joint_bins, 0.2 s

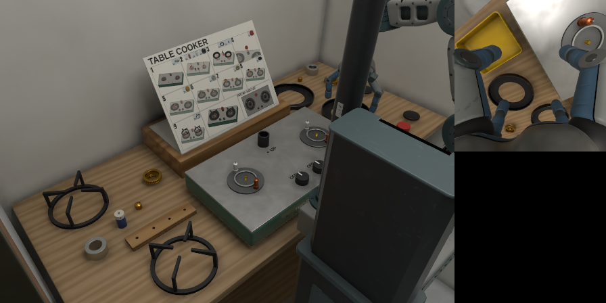R joints 2 -80 19 100 0 61 -26, 307 374 161, 0 0 -100, -24 97 0, 125, tips 0 -72 157, 73 0 158, 0 72 157, -73 0 157. Torso joints 585. Base. Camera -654 -190 832, 48 60 -64, 77 -64 -2

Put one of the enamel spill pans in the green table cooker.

128 128 128 128 128 128 128 200 128 128 128 128 128 128 128 128 128 128 128 128 128 170 128 128
